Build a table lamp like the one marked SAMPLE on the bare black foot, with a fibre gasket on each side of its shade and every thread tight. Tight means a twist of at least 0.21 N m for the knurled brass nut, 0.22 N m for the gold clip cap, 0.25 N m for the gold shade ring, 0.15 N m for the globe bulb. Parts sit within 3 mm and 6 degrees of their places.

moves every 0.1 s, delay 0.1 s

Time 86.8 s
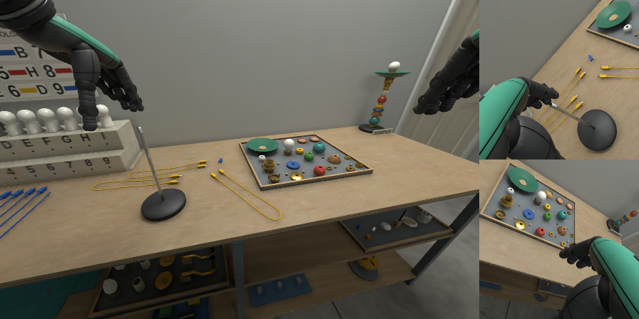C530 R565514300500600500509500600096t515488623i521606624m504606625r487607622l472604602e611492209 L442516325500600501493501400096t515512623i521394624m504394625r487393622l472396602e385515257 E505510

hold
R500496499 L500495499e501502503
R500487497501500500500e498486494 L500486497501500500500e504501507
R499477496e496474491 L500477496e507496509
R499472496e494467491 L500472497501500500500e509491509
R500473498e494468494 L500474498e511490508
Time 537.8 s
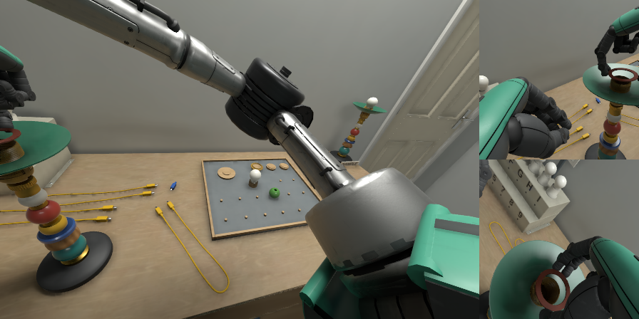C534 R421535301498600501436498576050t515514625i524580625m506580625r490540564l479539558e510515318 L382537280558579520500525403000t514457623i522448626m504448625r488449622l472447609e389554189 E459524

hold
R500502500 Li499503499
R500506501
R500507501
hold
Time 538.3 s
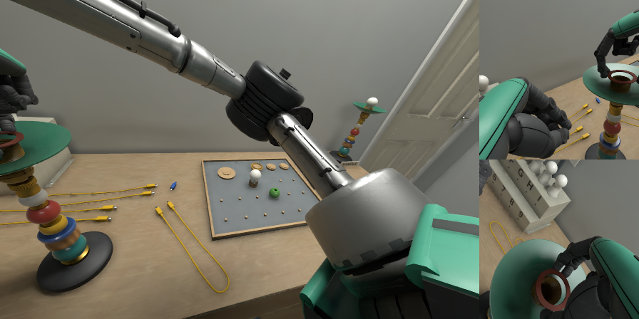C534 R421537301498600501436498576050t514514625i524580625m506580625r490540564l479539558e510516318 L382537280558579520500525403000t514457623i522448626m504448625r488449622l472447609e389554189 E459524

hold
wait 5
R501500500
R501501501t501502500
R501502501
R501504500
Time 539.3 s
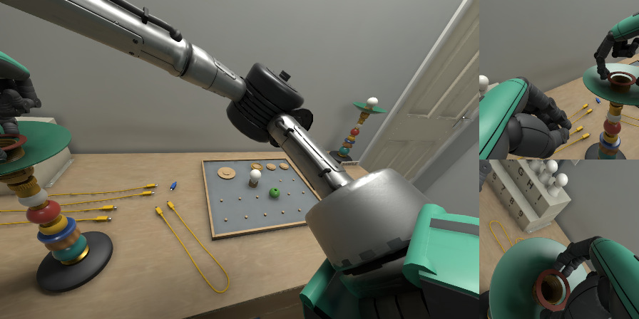C534 R421538302498600501436498576050t515514625i524580625m506580625r490540564l479539558e510517319 L382537280558579520500525403000t514457623i522448626m504448625r488449622l472447609e389554189 E459524

R500505500
R500505500
hold
R501501500i500498500
hold
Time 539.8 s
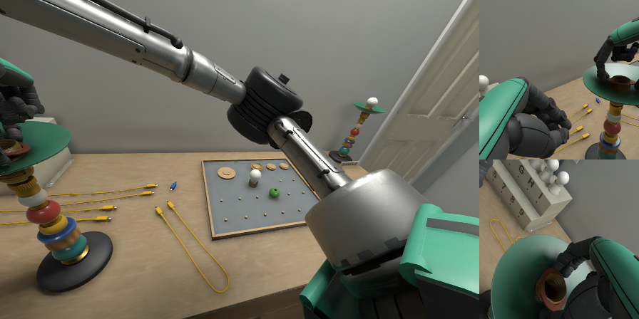C534 R421539301498600501436498576050t515515625i524580625m506579625r490540564l479539558e510518319 L382537280558579520500525403000t514457623i522448626m504448625r488449622l472447609e389554189 E459524

R500500500
hold
Rt500501500i500499500
Rt500499500i500501500m500501500
Rt500498500i500502500m500502500
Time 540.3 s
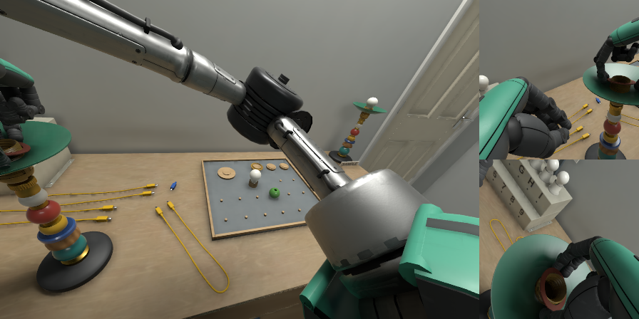C534 R421540302498600501436498576049t515515625i524579625m506579625r490540564l479539558e510518319 L382537280558579520500525403000t514457623i522448626m504448625r488449622l472447609e389554189 E459524

Rt500497500i500503500m500503500
Rt500497500i500503500m500503500
Rt500495500i500504500m500504500r500500501l500500501
Rr500500502
hold
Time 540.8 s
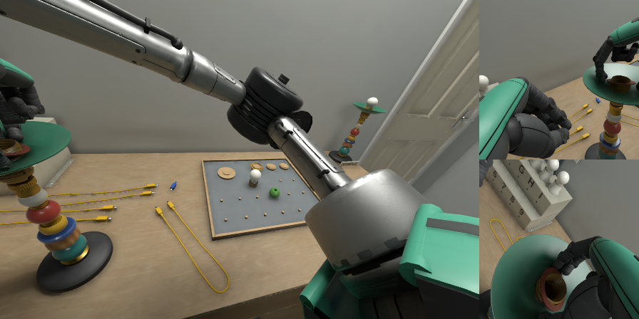C534 R421540301498600501436498576060t515509625i524584625m506585625r490540565l479539559e510518319 L382537280558579520500525403000t514457623i522448626m504448625r488449622l472447609e389554189 E459524

Rl500500501
hold
R500498500
R500497500
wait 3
R501499500497496501500t500499500i500502500m500501500
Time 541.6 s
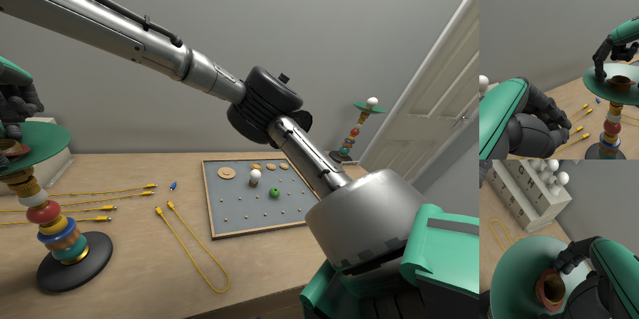C534 R421539302498600501436498576061t515509625i524585625m506585625r490540566l479539559e510518319 L382537280558579520500525403000t514457623i522448626m504448625r488449622l472447609e389554189 E459524

R501499501495491503500
R502500502493488505500m500501500
R502500502491486506500
R502500502491485507500
R501500502491485508500
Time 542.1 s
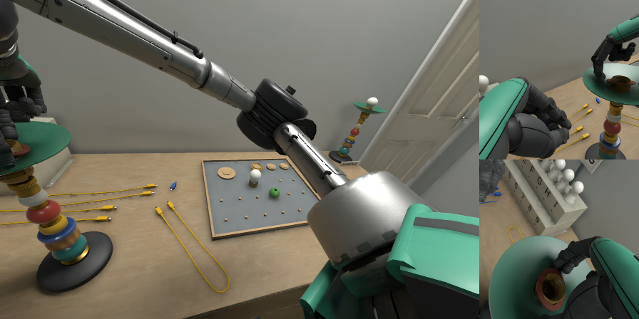C534 R422539302492599491424500565063t515508625i524586625m506586625r490540566l479539559e516523323 L382537280558579520500525403000t514457623i522448626m504448625r488449622l472447609e389554189 E459524

R501500501492486509500
R501500502492486509500e517516507
R502500502494488508500
R501500502495491506500
R501500500
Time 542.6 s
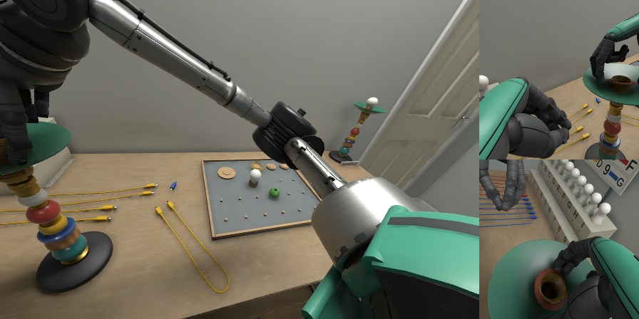C534 R422539302482595473410494543063t515508625i524586625m506586625r490540566l479539559e526533327 L382537280558579520500525403000t514457623i522448626m504448625r488449622l472447609e389554189 E459524

R500500500499499501500
hold
hold
R500500499t500502500i500497500m500497500
R500499498t500504500i500495500m500495500
Ri500495500m500495500
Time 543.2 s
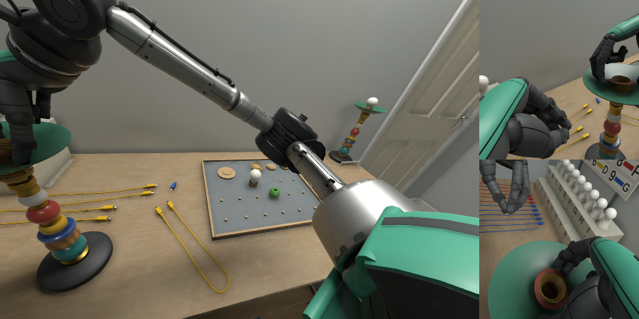C534 R422539302481594471409494540063t515508625i524586625m506586625r490540566l479539559e526534328 L382537280558579520500525403000t514457623i522448626m504448625r488449622l472447609e389554189 E459524

R500499499t500504500i500495500m500495500
Rt500504500i500495500m500496500
Rt500504500
Rt500499500i499499500m500499500
Rt500500499r500500499
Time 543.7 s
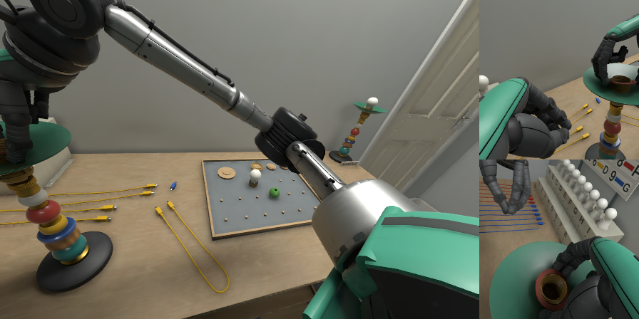C534 R422539302481594471409494540051t515514625i524580625m506579625r490540566l479539559e526534327 L382537280558579520500525403000t514457623i522448626m504448625r488449622l472447609e389554189 E459524

Rl500500499
Rt500501500i500499500r500500498
hold
Rl500500499
hold
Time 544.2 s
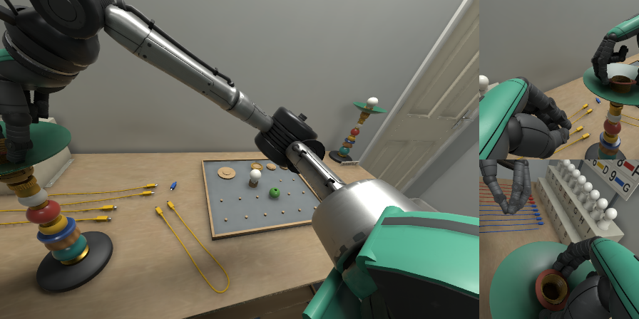C534 R422539302481594471409494540051t515514624i524580626m506579625r490540564l479539558e526534327 L382537280558579520500525403000t514457623i522448626m504448625r488449622l472447609e389554189 E459524

hold
R500500500
R499500500
hold
Rt500502500i500498500m500498500
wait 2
R500498499503500498500
R500497499507500496500
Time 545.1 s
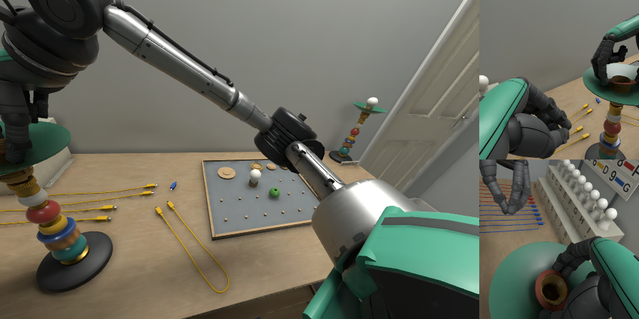C534 R421539302481594471409494540050t515513625i524579626m506578626r490540564l478539558e526534327 L382537280558579520500525403000t514457623i522448626m504448625r488449622l472447609e389554189 E459524

R499497498510500494500
R499497497512500492500 Li500502499
R499496497513500492500
R499496498513500493500
R500497498511500494500
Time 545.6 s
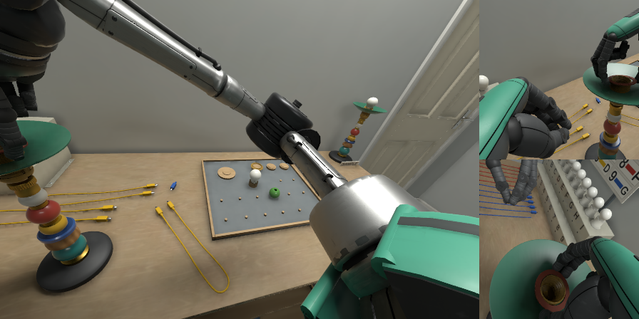C534 R421538302492599489408497540050t515513625i524579626m506578626r490540564l478539558e520526325 L382537280558579520500525403000t514457623i522448625m504448625r488449622l472447609e389554189 E459524

R500498499508500495500
R500499499504500497500
Li499503499
hold
hold
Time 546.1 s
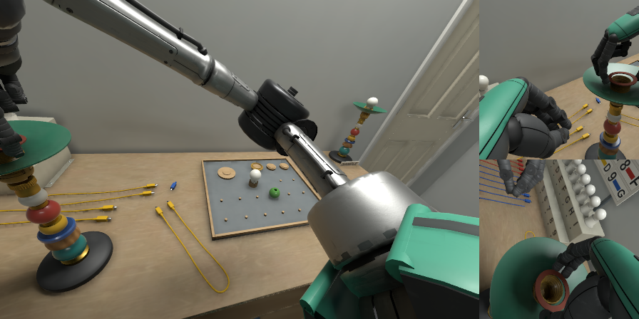C534 R421537301499600501408499539050t515513625i524579626m506578626r490540564l478539558e516522323 L382537280558579520500525403000t514457623i521448625m504448625r488449622l472447609e389554189 E459524

R499500499
hold
R499500499
hold
R500500500
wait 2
R500501500
R500502500
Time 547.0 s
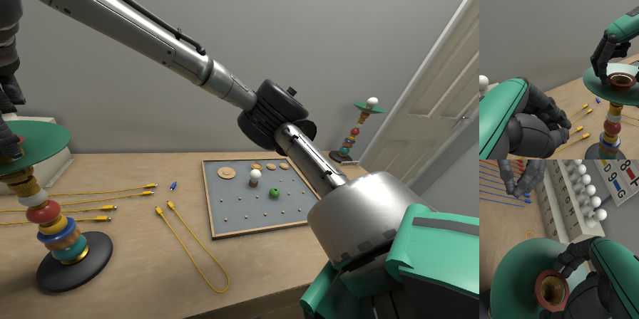C534 R421537301499600500408499539050t515513625i524579626m506578626r490540564l478539558e515522323 L382537280558579520500525403000t514457623i521448625m504448625r488449622l472447609e389554189 E459524

R500503500
R501503500
R501503500
R500503500
hold
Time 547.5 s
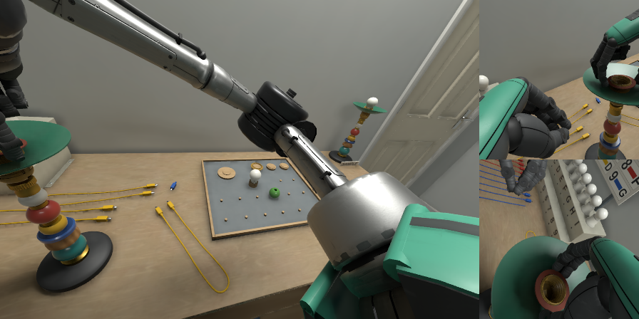C534 R421539301499600500408499539050t515513625i524579626m506578626r490540564l478539558e516523323 L382537280558579520500525403000t514457623i521448625m504448625r488449622l472447609e389554189 E459524

hold
hold
Rt500501500i500499500
Rt500500499i500501500m500499500 Lt501498499
Rt500499500m500501500
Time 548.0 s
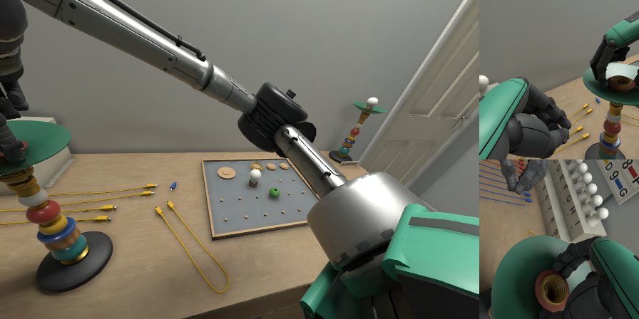C534 R421539301499600500408499539051t515513624i524579626m506578626r490540564l478539558e516523323 L382537280558579520500525403000t514457623i521448625m504448625r488449622l472447609e389554189 E459524

Rt500498500i500502500m500502500
Rt500497500i500503500m500503500
Rt500496500i500505500m500506500
Rt500497500r500500501l500500501
Rr500500502
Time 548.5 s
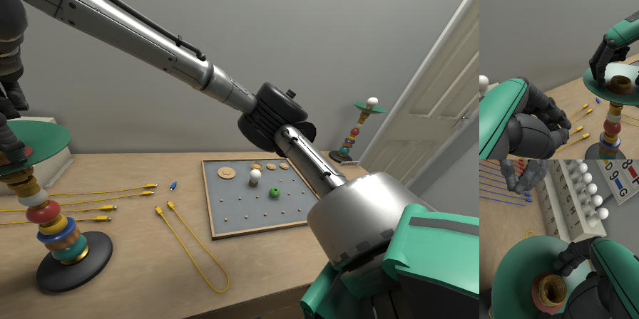C534 R421539301499600500408499539060t515509624i524584626m506584626r490540564l478539558e516523323 L382537280558579520500525403000t514458623i521448625m504448625r488449622l472447609e389554189 E459524

Rl501500502
hold
R501499499
R501497499
R500497500
hold
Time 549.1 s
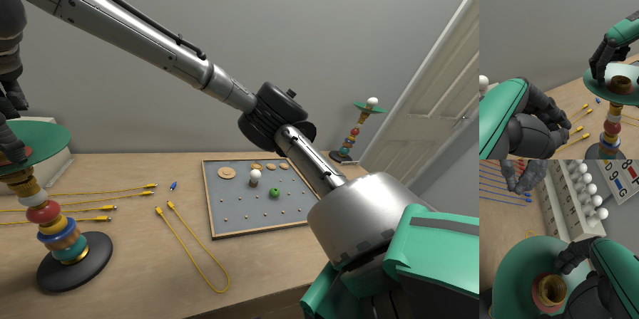C534 R421539301499600500408499539062t515508624i524585626m506585626r490540566l479539560e516523323 L382537280558579520500525403000t514458623i521448625m504448625r488449622l472447609e389554189 E459524

hold
hold
R503485502t500497500i500503500m500503500
R508474506
R520478518t500498500e518491505
R532492529500501500500e534500512
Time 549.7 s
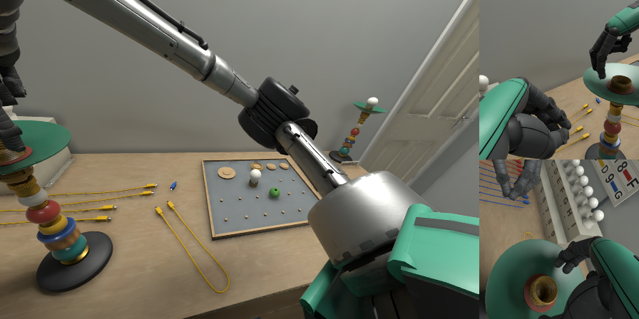C534 R423532303499600500408499539066t515506624i524588626m506587626r490540566l479539560e519520324 L382537280558579520500525403000t514458623i521448625m504448625r488449622l472447609e389554189 E459524

R539500536500502500500
R540504537
R539504536500501500500
R539504535500502500500
R539505535
